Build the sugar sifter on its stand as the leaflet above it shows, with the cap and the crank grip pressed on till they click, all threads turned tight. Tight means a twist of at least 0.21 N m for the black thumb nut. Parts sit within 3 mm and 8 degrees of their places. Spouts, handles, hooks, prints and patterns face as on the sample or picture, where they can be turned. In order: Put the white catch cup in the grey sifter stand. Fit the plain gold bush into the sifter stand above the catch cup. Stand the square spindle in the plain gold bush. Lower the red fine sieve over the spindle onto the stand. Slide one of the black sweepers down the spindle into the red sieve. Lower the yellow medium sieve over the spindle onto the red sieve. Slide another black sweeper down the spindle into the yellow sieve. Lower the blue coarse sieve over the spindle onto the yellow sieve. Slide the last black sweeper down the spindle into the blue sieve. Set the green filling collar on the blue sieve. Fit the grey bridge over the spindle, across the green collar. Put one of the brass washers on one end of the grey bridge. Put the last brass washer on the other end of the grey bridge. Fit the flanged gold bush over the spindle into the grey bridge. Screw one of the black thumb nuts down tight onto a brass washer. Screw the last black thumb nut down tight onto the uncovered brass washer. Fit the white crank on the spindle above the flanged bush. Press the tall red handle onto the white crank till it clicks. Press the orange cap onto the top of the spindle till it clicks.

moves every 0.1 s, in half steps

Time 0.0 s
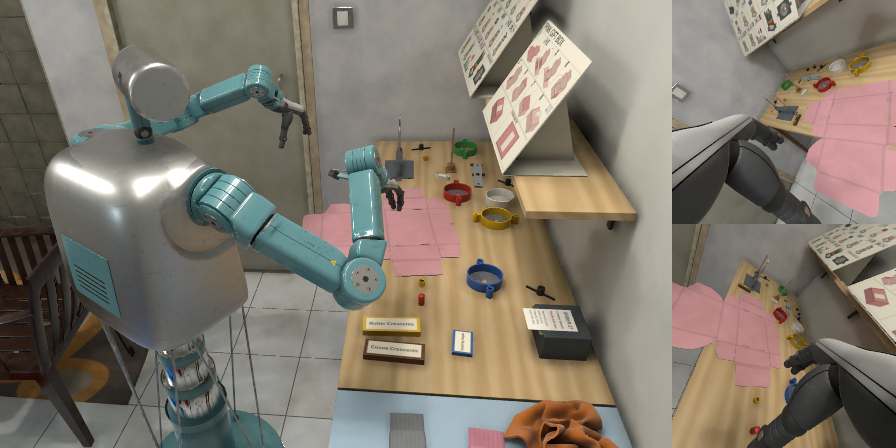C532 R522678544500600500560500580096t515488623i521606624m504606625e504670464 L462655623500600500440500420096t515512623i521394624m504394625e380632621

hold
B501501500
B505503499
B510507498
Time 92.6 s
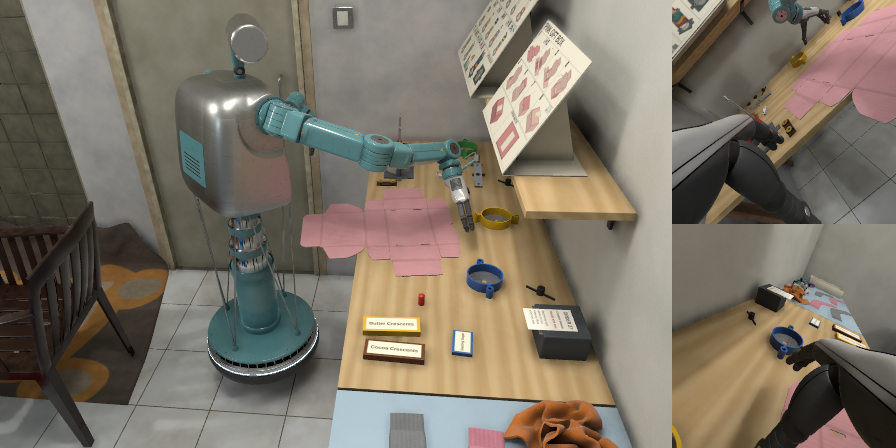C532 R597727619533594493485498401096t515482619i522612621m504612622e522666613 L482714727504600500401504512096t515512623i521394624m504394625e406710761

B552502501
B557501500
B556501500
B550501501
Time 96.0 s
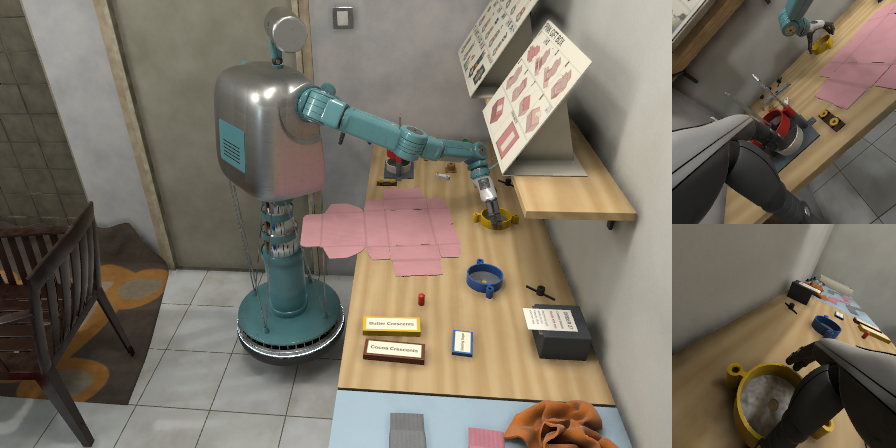C532 R624741641532594493485498401096t515482620i521610622m504611622e550672643 L508714749504600500401504512096t515512623i521394624m504394625e434710784

Rt500506503m500496503
Rt500507502i500497501m500495501
Rt500507502i500496501m500494501
Rt500501500i500497501
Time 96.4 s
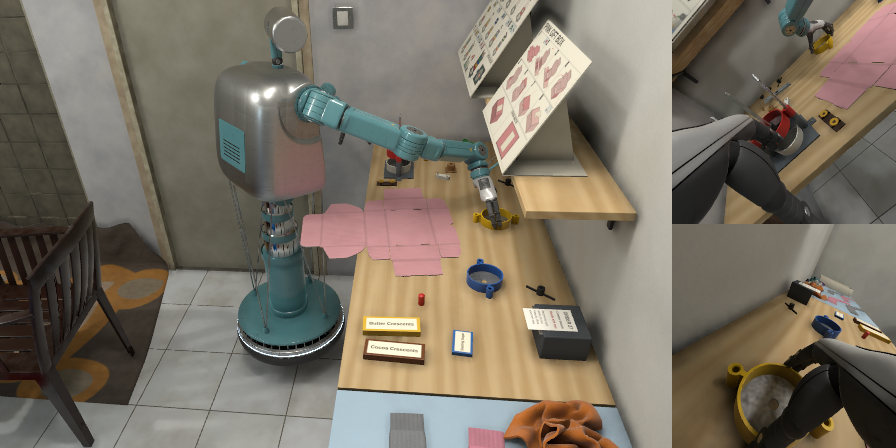C532 R624741641532594493485498401096t515488623i521604625m504605625e550672643 L508714749504600500401504512096t515512623i521394624m504394625e434710784

Rt500498500m500495500
Rm500495500
Rm500495500
Rt500506502i500497501m499500500
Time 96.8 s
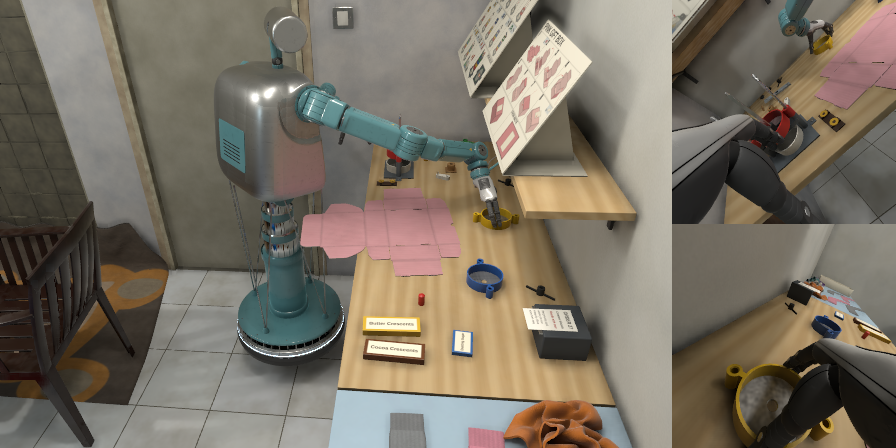C532 R624741641532594493485498401096t515484622i521602625m504600625e550672643 L508714749504600500401504512096t515512623i521394624m504394625e434710784

Rt500513504i500494502m500499500
Rt500519505i500490502m500496500
Rt499518504i500488502m500494500
Ri499487503m500493501
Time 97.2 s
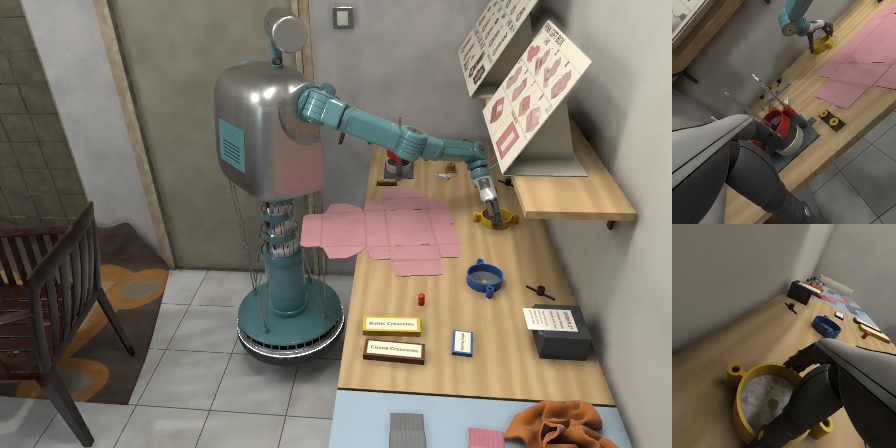C532 R624741641533594493485498401096t515488623i521602625m504601625e550672643 L508714749504600500401504512096t515512623i521394624m504394625e434710784

hold
hold
hold
R500488502
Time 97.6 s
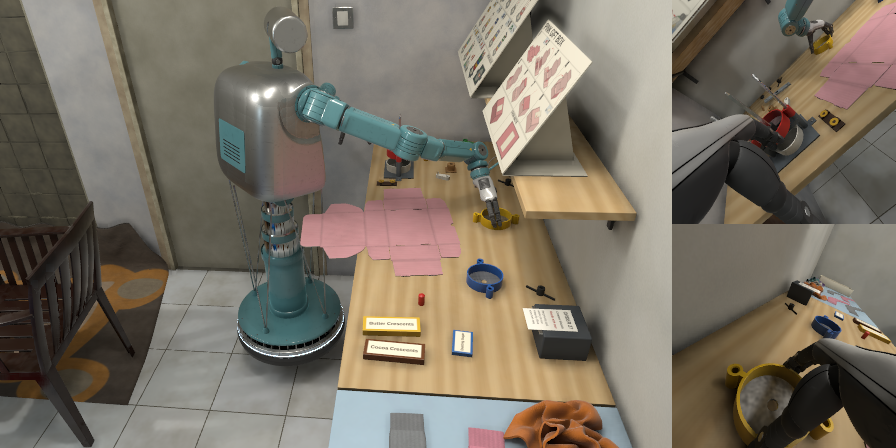C532 R624741641532594493485497401096t515488623i521602625m504600626e550672643 L508714749504600500401504512096t515512623i521394624m504394625e434710784

R500470508502498498500
R495452522502492498500
R486444543500484500500
R479446567500476500500
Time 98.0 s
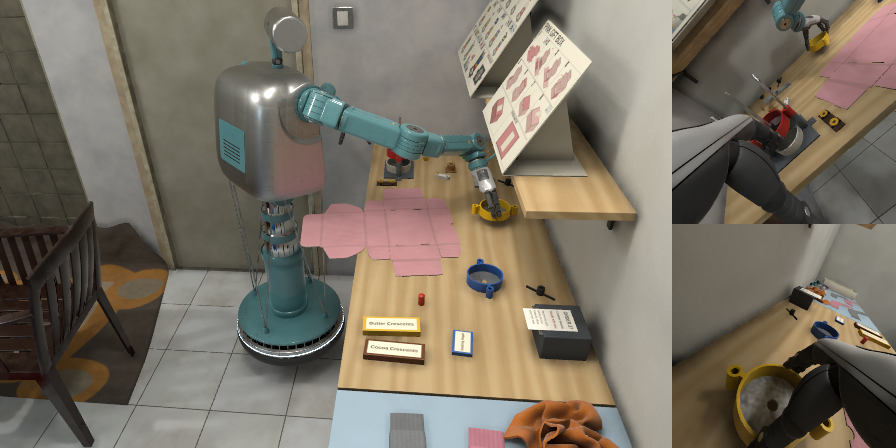C532 R623732646533594495491498400096t515488623i521602626m504600626e549669638 L508714749504600500401504512096t515512623i521394624m504394625e434710784

R476452585500472500500e503478488
R474456595500468500500
R474458597500466502500
R472460597500466502500
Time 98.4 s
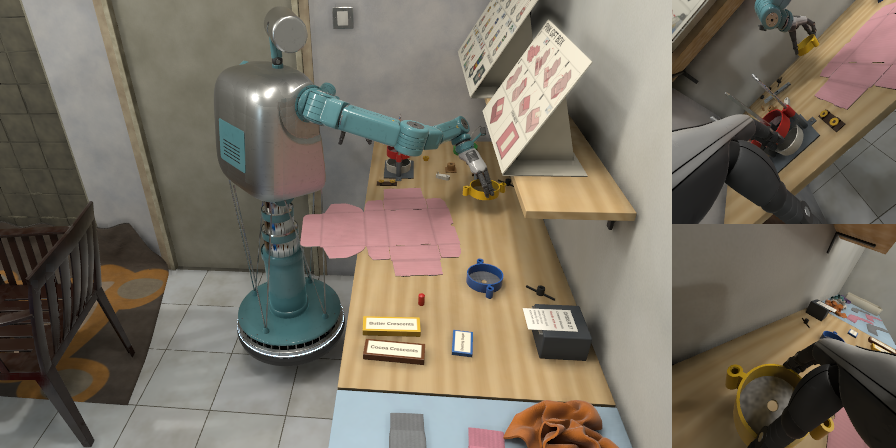C532 R617723665534594503513498401096t515488623i521602626m504600626e550665637 L508714749504600500401504512096t515512623i521394624m504394625e434710784

R474460597500466500500
R474460597500466500500
R474458597500468500500e511488529
R472458597500468500500e513486533
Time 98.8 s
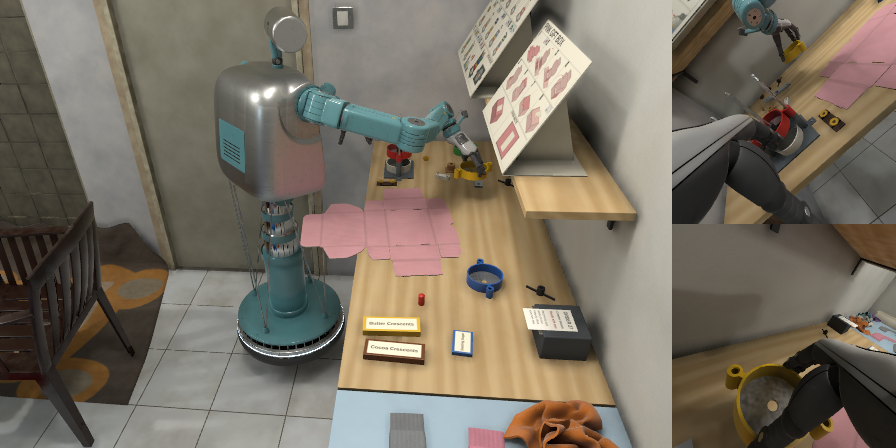C532 R611714686532594510537497407096t515488623i521602626m504600626e552664641 L508714749504600500401504512096t515512623i521394624m504394625e434710784

R474460595500466500500
R474460595500466502500
R474458597500466502500
R474458597502466500500
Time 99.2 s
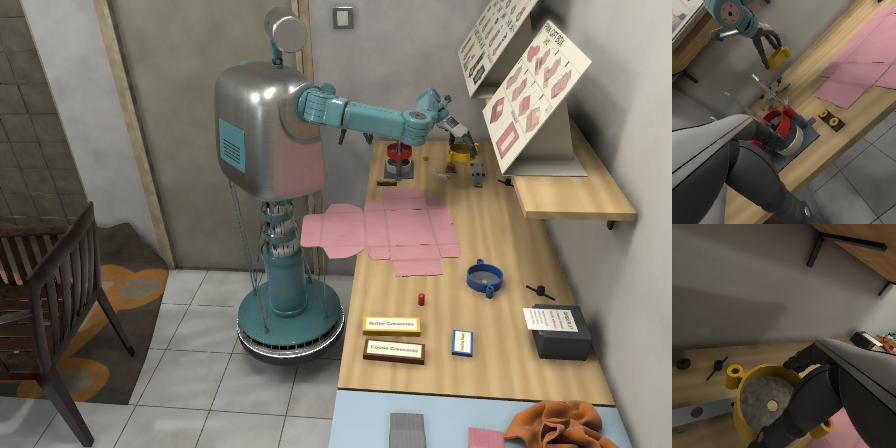C532 R605705706528594517558497419096t515488623i521602626m504600626e554662650 L508714749504600500401504512096t515512623i521394624m504394625e434710784

R474460597502468500500e508484546
R474462593500468500500
R476462585500470500500
R481472565500478500500
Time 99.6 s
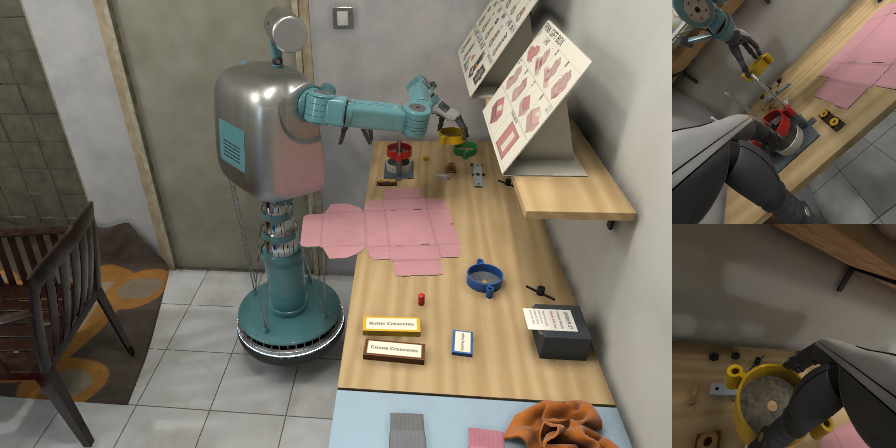C532 R599697726524594524576497435096t515488623i521602626m504600626e555659660 L508714749504600500401504512096t515512623i521394624m504394625e434710784

R488482542500486500500
R495490520500492500500
hold
R500500500502500500500
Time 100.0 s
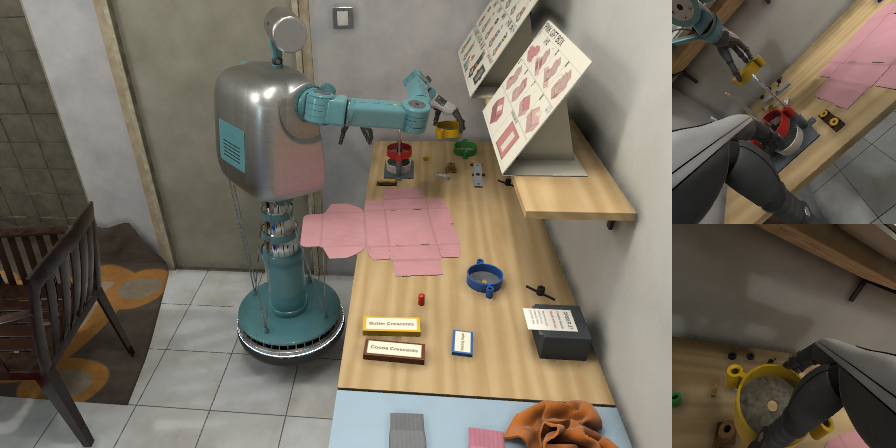C532 R597695732522594525580497440096t515488623i521602626m504600626e555658663 L508714749504600500401504512096t515512623i521394624m504394625e434710784

hold
hold
hold
B499500500
B491500500
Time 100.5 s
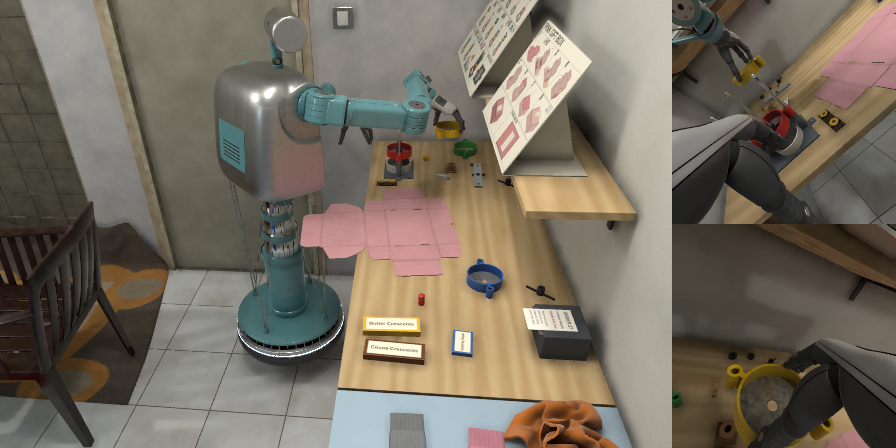C532 R597695731522594526580498440096t515488623i521602626m504600626e555658663 L508715749504600500401504512096t515512623i521394624m504394625e434710784

B478499500
B463498500
B451498499
B444498499
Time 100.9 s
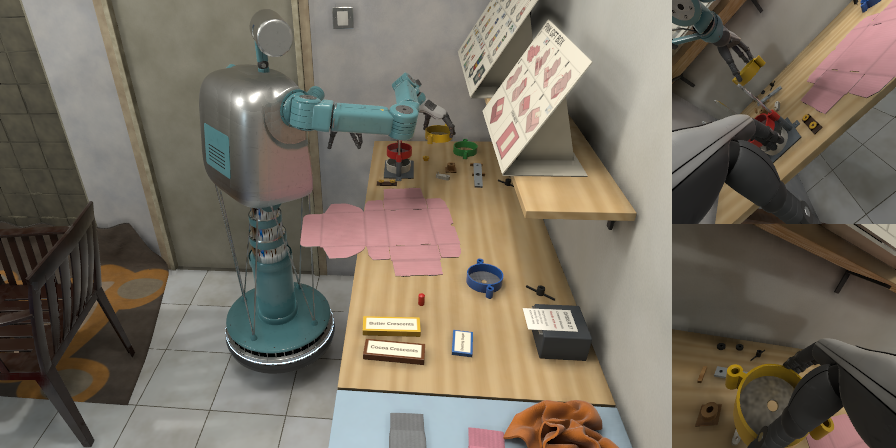C532 R584695720522594526580498440096t515488623i521602626m504600626e544658653 L495714737504600500401504512096t515512623i521394624m504394625e423710775

B443498499
B447498499
B456499500
B468499500
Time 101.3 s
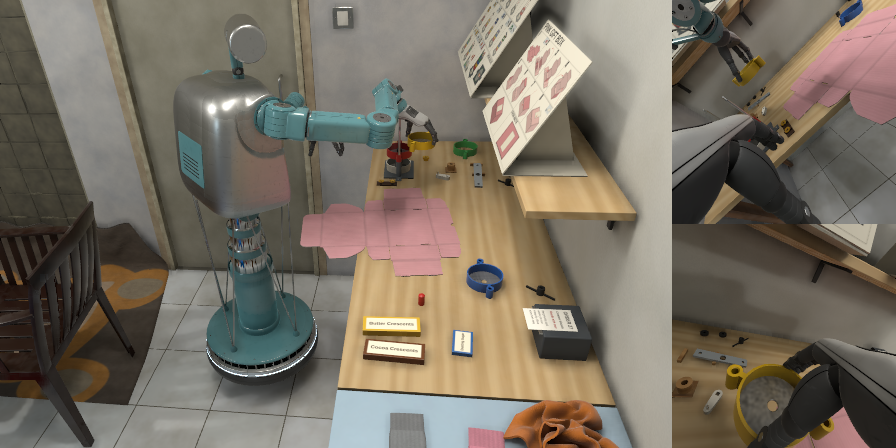C532 R568695706522594526580498440096t515488623i521602626m504600626e526658638 L479714724504600500401504512096t515512623i521394624m504394625e405710760

B483499500
hold
Rt501516504i499488502m502494500
hold
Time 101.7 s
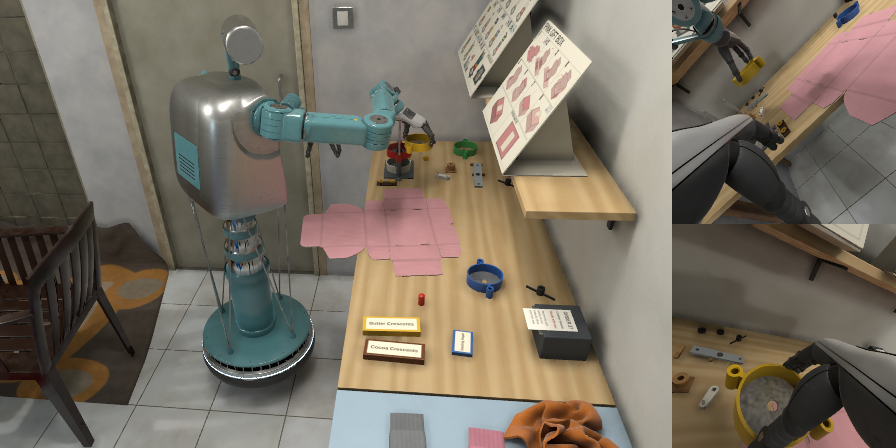C532 R566695704522594526580498440096t515487623i521601626m505600626e523658635 L476715721504600500401504512096t515512623i521394624m504394625e402710757

hold
hold
hold
hold
R497490512500496500500
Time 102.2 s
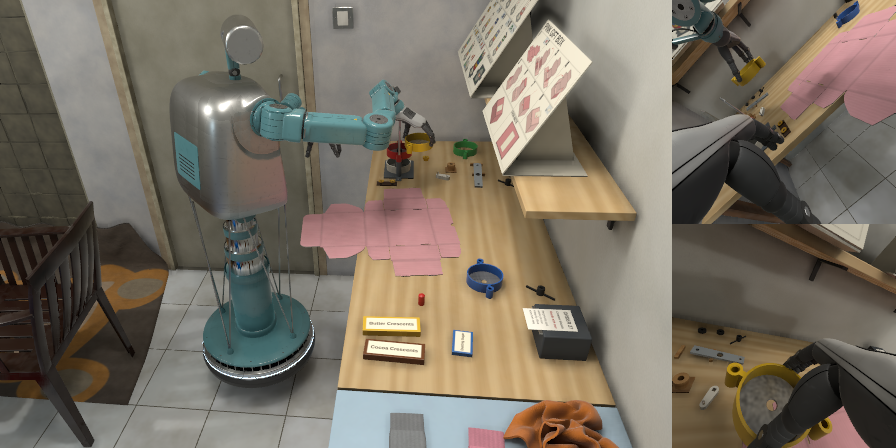C532 R565695704522594526580498440096t515487623i521601625m505600626e523658635 L476714721504600500401504512096t515512623i521394624m504394625e402710757

R493478528500492500500
R490462554500486500500
R485450573500480500500
R482444581500476500500
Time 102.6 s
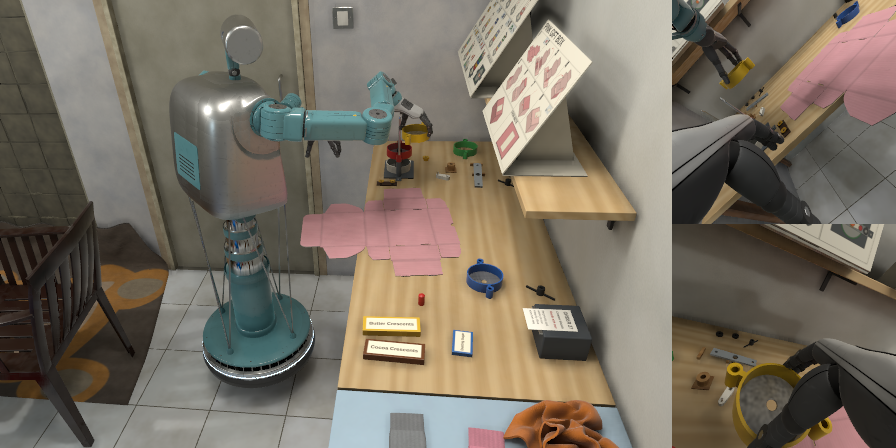C532 R563688714519594528585498447096t515487623i521601625m505600626e523655642 L476714721504600500401504512096t515512623i521394624m504394625e402710757

R480446583500472500500
R478458579500468500500e494470546
R477472577500466500500
R476482583500466500500
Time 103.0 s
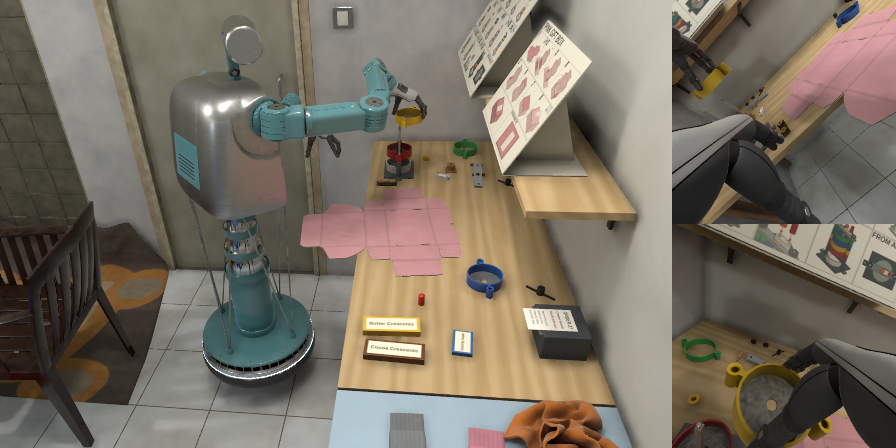C532 R558679730513594530595498467096t515487623i521601625m505600626e521650653 L476714721504600500401504512096t515512623i521394624m504394625e402710757

R476488589502468500500
R478502579502474498500
R483514561500480498500
R490522536500488500500
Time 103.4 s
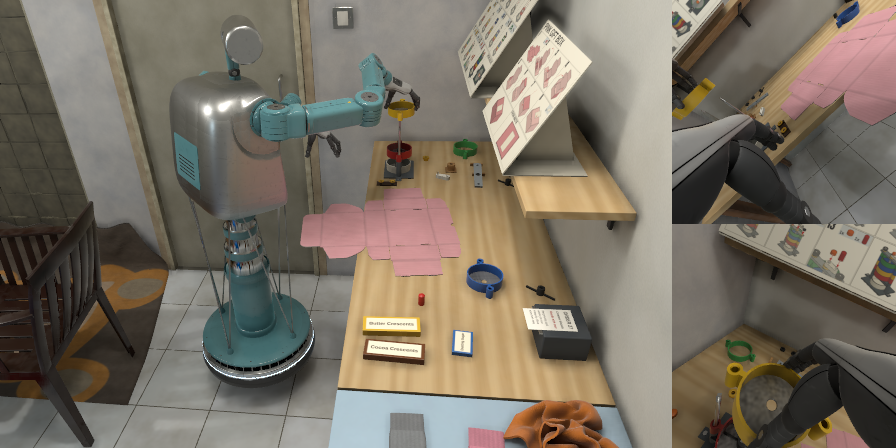C532 R553679747507594532599498486096t515487623i521601625m505600626e517650663 L476714721504600500401504512096t515512623i521394624m504394625e402710757

R495522514
R500516502
hold
hold
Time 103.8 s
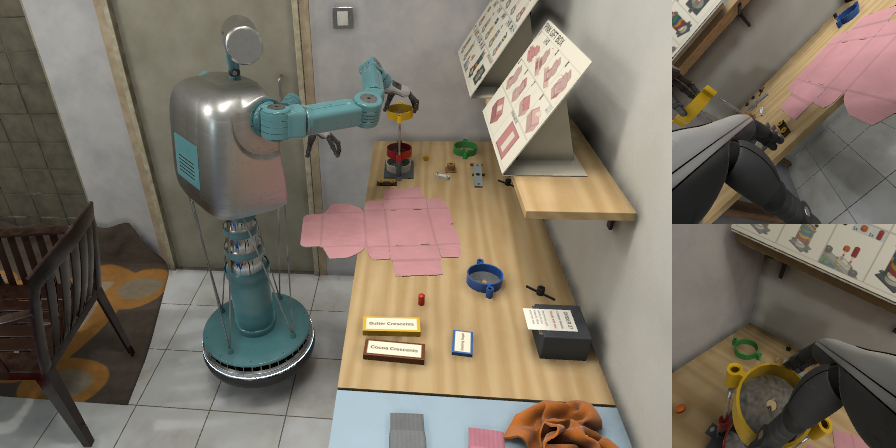C532 R553682749506594533599498488096t515487623i521601625m505600626e517651664 L476714721504600500401504512096t515512623i521394624m504394625e402710757

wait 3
R502500500
hold
Rt501517504m500494500
hold
